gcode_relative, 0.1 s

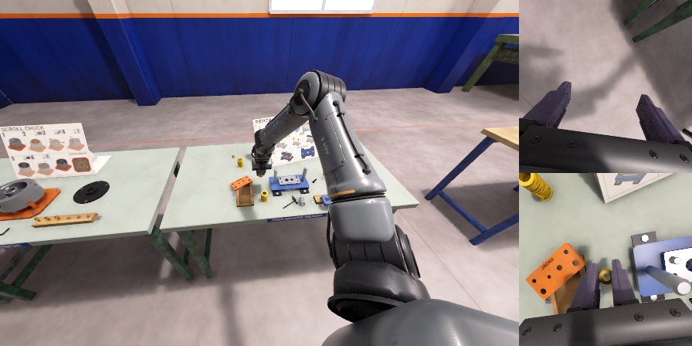R 373 -727 978, 14 -32 -94, -92 -39 0, 21. L 503 96 843, 23 -25 -94, -36 -92 16, 94. Base. Head -73 43. Camera 184 -79 1605, 21 -70 -68, -96 -29 0

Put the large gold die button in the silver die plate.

T1 G91 G1 X-1.7 Y-0.7 Z22.5 A0.4 B-0.1 C1.1 S0.0
